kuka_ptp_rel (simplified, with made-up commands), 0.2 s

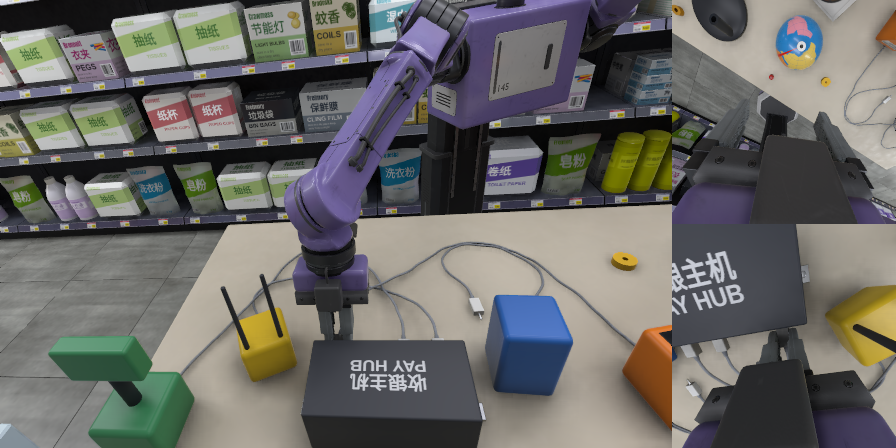R joints 117 22 -46 61 60 -63 -20, 524 -650 47, 17 -9 -98, -43 -90 0, 15. L joints 137 -8 33 44 22 -116 68, 574 35 324, 0 0 -100, 0 -100 0, 94. Torso joints 739. Base. Camera 859 -721 478, -80 22 -57, 34 93 -12

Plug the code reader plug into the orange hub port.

R: PTP_REL {A1 -1.14, A2 1.15, A3 0.65, A4 -2.59, A5 0.13, A6 -0.50, A7 0.81}
R: GRIP(0.3)
L: PTP_REL {A1 -0.48, A2 -0.30, A3 -0.01, A4 -0.81, A5 0.20, A6 -0.49, A7 0.23}
